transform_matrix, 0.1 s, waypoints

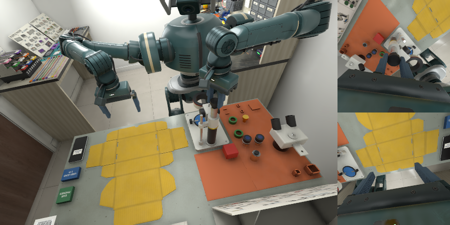R 319 -358 246, 0 0 -100, 0 -100 0, 110. L 394 -18 271, 0 0 -100, -85 -52 0, 32. Base. Camera 775 -187 667, -69 0 -73, 15 98 -14
right matrix: 1.000 0.000 0.001 0.319 0.000 -1.000 0.000 -0.358 0.001 0.000 -1.000 0.246; gripper: 0.110
left matrix: 0.521 -0.853 0.000 0.394 -0.853 -0.521 0.005 -0.018 -0.004 -0.003 -1.000 0.271; gripper: 0.032
base: 0.000 0.000 0.000

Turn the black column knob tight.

right matrix: 1.000 0.000 0.000 0.320 0.000 -1.000 0.000 -0.358 0.000 0.000 -1.000 0.246
left matrix: -0.358 -0.934 0.001 0.394 -0.934 0.358 0.003 -0.018 -0.003 0.000 -1.000 0.269; gripper: 0.023
